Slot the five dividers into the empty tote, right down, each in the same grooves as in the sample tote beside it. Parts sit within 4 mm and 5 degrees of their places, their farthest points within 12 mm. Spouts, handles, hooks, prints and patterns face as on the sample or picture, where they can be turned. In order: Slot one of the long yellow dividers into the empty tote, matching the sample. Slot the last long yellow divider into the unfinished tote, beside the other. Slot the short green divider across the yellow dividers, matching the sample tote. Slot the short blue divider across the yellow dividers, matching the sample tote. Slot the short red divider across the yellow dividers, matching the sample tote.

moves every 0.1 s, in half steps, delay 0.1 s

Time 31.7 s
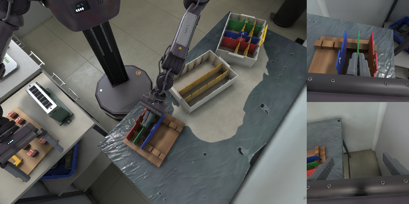C565 R407636260556563445429501430110e328629348 L478683306458563435416501555002e534613417

L501474503
L501452503
L499430502
L501414503
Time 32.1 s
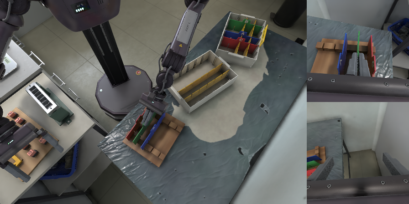C565 R407636260556563445429501430110e328629348 L478678306458563435416501555002e536611418

L509402509500498500500
L520402518500492500500e519452520
L544428538500484500500
L568460558500476500500
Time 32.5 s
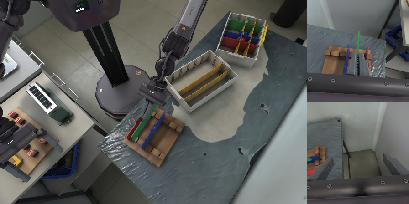C565 R407636260556563445429501430110e328630348 L480658307460563433415501552002e539602422

L583484569499470502500
L587498574499468502500
L586502571500468500500
L585502568500470500500
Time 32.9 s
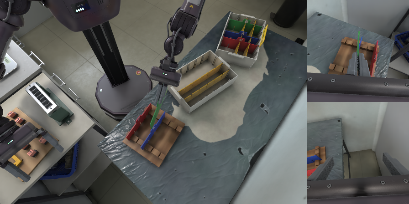C565 R407636261556563445429501430110e328630348 L497653321474562426406500533002e545599441

L586504571500470500500
L585504573500468500500
L585504573500468500500
L585502573500468500500
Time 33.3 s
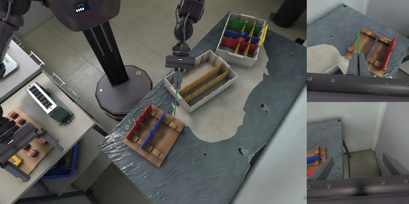C565 R407636260556563445429501430110e328630348 L518654338495562422400500506002e543595466

L585502573500468500500
L585502573500468500500
L585502573500470500500
L586504575500470500500
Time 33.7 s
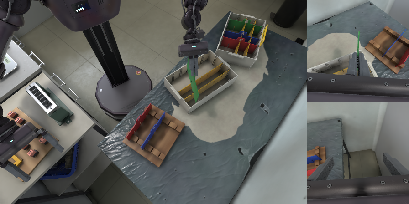C565 R407636261556563445429501430110e328630348 L535655352512563423401500485002e539591479

L584502574500468500500
L584502574500468500500e473484545
L584502574501468498500e473490538
L583504574501468498500
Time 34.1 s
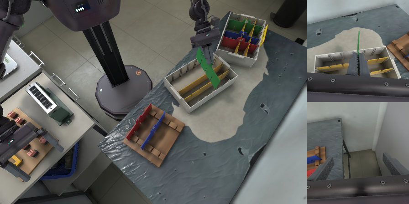C565 R407636261556563445429501430110e328629348 L554656368529563428407500462002e532586491

L566514562500474500500
L550524545500482500500
L526534525500490500500
L508538510
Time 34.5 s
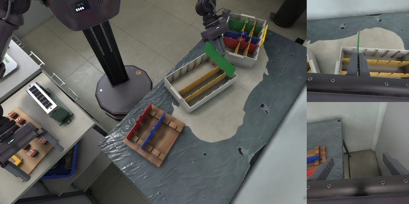C565 R407636261555563445429501430110e328629348 L569659381543563435416500445002e528583496

L499524502
hold
hold
hold
